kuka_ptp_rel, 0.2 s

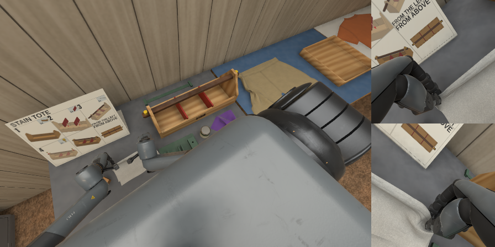R joints 5 10 -59 77 -22 -62 77, 416 -12 52, -12 -2 -99, 98 -13 -12, 0, tips 16 36 124, 24 53 125, 6 46 124, -14 42 56. L joints 16 49 -73 91 -1 -39 78, 441 187 58, -12 0 -99, -99 12 12, 0, tips 17 -39 123, 24 -51 125, 6 -47 123, -14 -43 57. Torso joints 913. Base. Head -36 64. Camera 100 -36 847, 35 -26 -90, -58 -81 0

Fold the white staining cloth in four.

R: PTP_REL {A1 2.99, A2 -1.58, A3 0.14, A4 -7.80, A5 -2.96, A6 5.23, A7 4.14}
L: PTP_REL {A1 0.03, A2 -5.15, A3 2.13, A4 -8.58, A5 -4.70, A6 4.53, A7 1.67}
